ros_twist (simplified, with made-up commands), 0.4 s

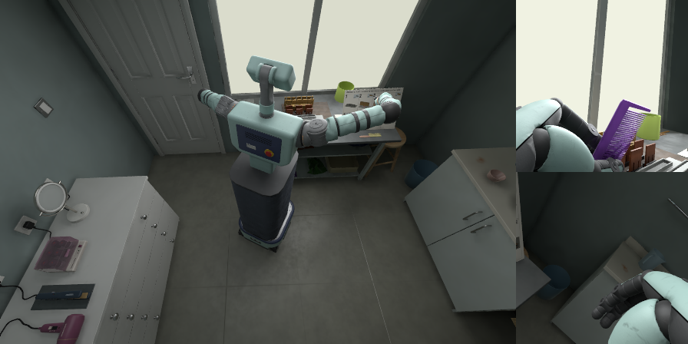R 545 -555 1070, 12 0 -99, 48 -87 6, 30, tips 13 18 104, 17 60 105, 4 61 105. L 431 213 939, 37 -81 -45, -89 -18 -42, 0, tips 14 -32 104, 18 -42 105, 3 -42 106. Base. Camera -684 -330 1996, 49 28 -82, 45 -89 -4

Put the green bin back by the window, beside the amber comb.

right_twist: {linear: {x: 0.000, y: 0.000, z: 0.000}, angular: {x: 0.00, y: 0.00, z: 0.00}}
right_gripper: {position: 0.030}
right_thumb: {thumb_x: 0.000, thumb_y: 0.000, thumb_z: 0.000}
right_index: {index_x: 0.000, index_y: 0.000, index_z: 0.000}
right_middle: {middle_x: 0.000, middle_y: 0.000, middle_z: 0.000}
left_twist: {linear: {x: -0.031, y: 0.023, z: -0.075}, angular: {x: 0.51, y: -0.63, z: -0.51}}
left_gripper: {position: 0.000}
left_thumb: {thumb_x: 0.000, thumb_y: 0.000, thumb_z: 0.000}
left_index: {index_x: 0.000, index_y: 0.000, index_z: 0.000}
left_middle: {middle_x: 0.000, middle_y: 0.000, middle_z: 0.000}
cmd_vel: {linear: {x: 0.000, y: 0.000}, angular: {z: 0.000}}
